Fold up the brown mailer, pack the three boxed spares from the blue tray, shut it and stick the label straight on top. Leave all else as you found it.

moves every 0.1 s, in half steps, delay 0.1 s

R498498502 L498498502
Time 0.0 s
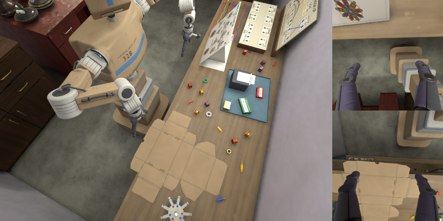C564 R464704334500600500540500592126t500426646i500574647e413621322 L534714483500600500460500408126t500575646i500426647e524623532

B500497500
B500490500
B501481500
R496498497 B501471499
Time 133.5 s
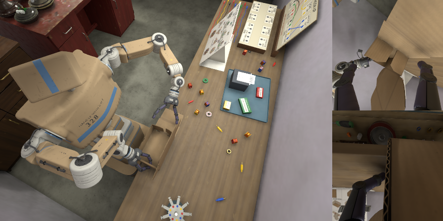C564 R474739284559576472541501591003t500490644i500509645e430646268 L497725349470548418584555502126t500576645i500421644e487675452

L496484538526450563500i500511502e478488538
L496482538528450563500t500497500i500514501
L496484538528452561500t500496500i500512500
L498482538528452561500t500490500i500512500
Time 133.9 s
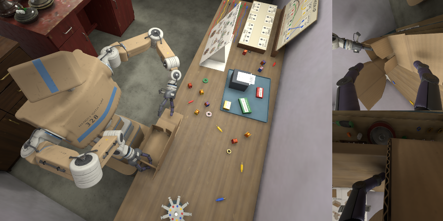C564 R474739284559576472541501591003t500490644i500509645e430646268 L497722357478553418546580539116t500569646i500437647e482673460

L497484536528452561500t500490500i500511500
L497484536526452561500t500491500i500512500
L497488534521456555500t500493500i500512500
L497494534514462548500t500493500i500512500
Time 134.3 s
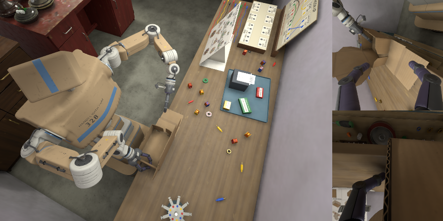C564 R474739284559576472541501591003t500490644i500509645e430646268 L497720365482559421493579561090t500557646i500451647e478671466

L494504529505472534500t500492500i500512500
L492512527496480522500t500492500i500510500
L492516527490484516500t500491500i500505500
L492518527489484514500t500491500i500504500
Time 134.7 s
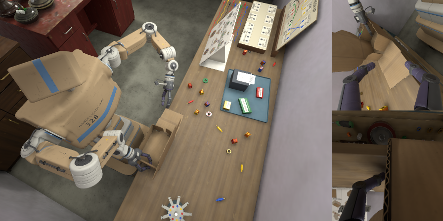C564 R474739284559576472541501591003t500490644i500509645e430646268 L497721372484556419464573558067t500548646i500464647e473671471

L493518525489484514500t500491500i500502500
L493516525489486514500t500495500i500501500
L493516525489486514500t500495499i500510498
L493518525491484514500t500496500i500501500
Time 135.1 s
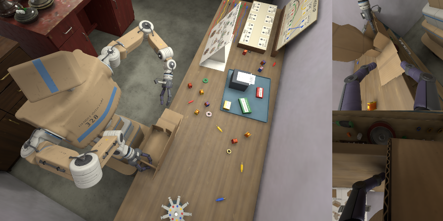C564 R474739284559576472541501591003t500490644i500509645e430646268 L496725377487548413451573548056t500538646i500466647e466672476

L493518525489484512500t500492499i500510498
L493518525489484514500t500498500i500496501
L493518525489484514500
L491520525489484514500
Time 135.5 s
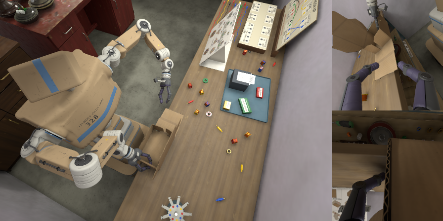C564 R474739284559576472541501591003t500490644i500509645e430646268 L495729382493541409439570536045t500533646i500471646e461672480

L494528521489486512500
L495542513488488510500
L499570504487494505500
L499590496487496503500
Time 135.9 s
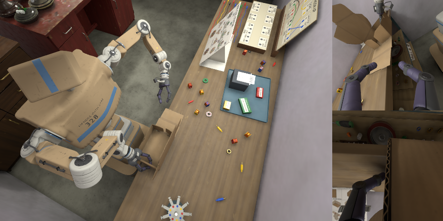C564 R474739284559576472541501591003t500490644i500509645e430646268 L494737386498533405430567524050t500534646i500467647e459674481

L495592483487498501500
L488578471490500500500e538564455
L481542453
L477506442
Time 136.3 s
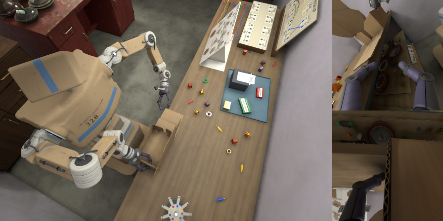C564 R474739284559576472541501591003t500490644i500509645e430646268 L493754382498525403429568519050t500534646i500467647e467686473

L484468450503502496500
L499440465506508493500
L520424472507514487500
L535422470508520481500i500498500
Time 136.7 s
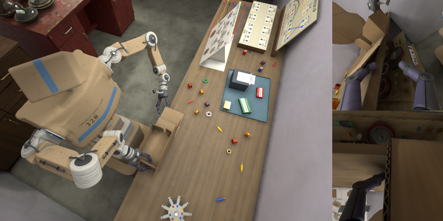C564 R474739284559576472541501591003t500490644i500509645e430646268 L492747373496527404432570522050t500534646i500468647e469686471

L544422464507526475500
L546424456507530469500
L543428450510532463500
L540430443513536458500
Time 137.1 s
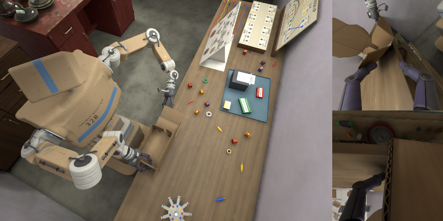C564 R474739283559576473541501591003t500490644i500509645e430646267 L500733365484533407452580537050t500534646i500468647e474680468

L531432439516540452500i500498500e562444427
L517436436519544447500i500497500
L503440435524544444500
L490448432528542445500
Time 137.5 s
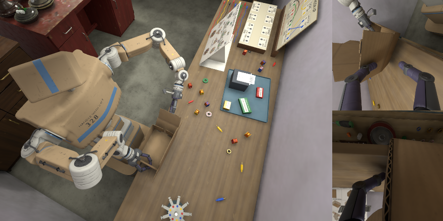C564 R474739283559576473541501591003t500490644i500509645e430646267 L506720353473551418494584554050t500534646i500467647e485669455

L481458426529536447500
L475470423527528450500
L469494422517516459500
L466518428509504467500e508478432
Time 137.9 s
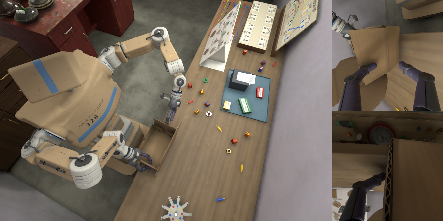C564 R474739283559576473541501591003t500490644i500509645e430646268 L502713339479574436537567565051t500534646i500466646e491653436

L468538440511496466500
R498510500498498498500 L473546453519492459500
L472546468529486451500
L473540482534480446500
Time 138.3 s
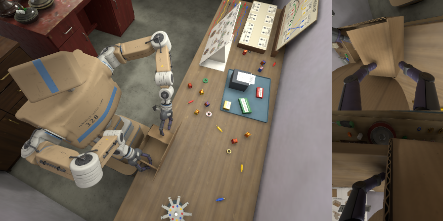C564 R474739284558576472541502591003t500490644i500509644e430646268 L498722328501583444550548572051t500534646i500466646e492649422

L477536491534474444500
L483534492532474443500
L491526494524476454500e435486352
L495518495515482466500i500501500
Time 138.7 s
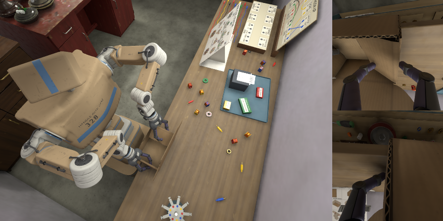C564 R474739284558576472541502591003t500490644i500509645e430646269 L495729326541585467549510587054t500534646i500464647e486641394

L498512500508490479500t500499500i500502500
Lt500494499i500509499
L500500502502498498500
Li500509499
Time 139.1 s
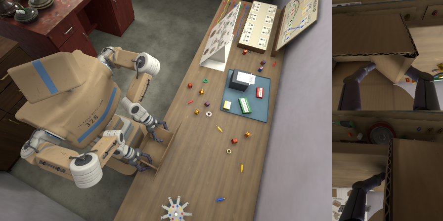C564 R474739284558576472541502591003t500490644i500509645e430646269 L495731326553581474544500590051t500532645i500465647e478641380

Lt500494499i500510498
Lt500493499i500510498
Li500508499
Lt500495500i500503500
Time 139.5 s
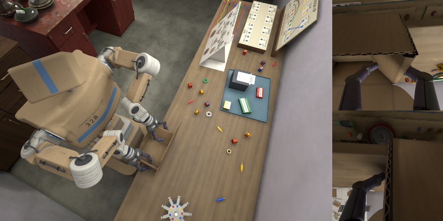C564 R474739284558576472541502591003t500490644i500509645e430646269 L495731326553581475543500590043t500530645i500471646e478641379

L498500500t500497500i500501500
Lt500498500i500499501
hold
Lt500499500i500498501
Li500499500
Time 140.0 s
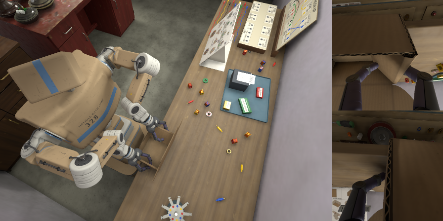C564 R474739284558576472541502591003t500490644i500509645e430646268 L495731326553581475543500590044t500531646i500470646e478641379

Lt500493498i500506498
L500504502500500498500t500484496i500519495
L500508502499500494500t500483495i500522494
L500512502500500492500t500481495i500521494
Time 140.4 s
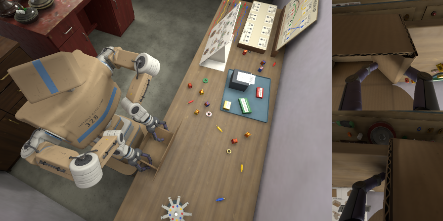C564 R474739284558576472541502591003t500490644i500509645e430646268 L495731326554581475543500590040t500529645i500472646e478641379

L498514502498500489500t500480494i500516495
L498518502498500489500t500479493i500513496
L496516499498500491500t500483495i500510498
L496514499499500494500t500489498i500503501
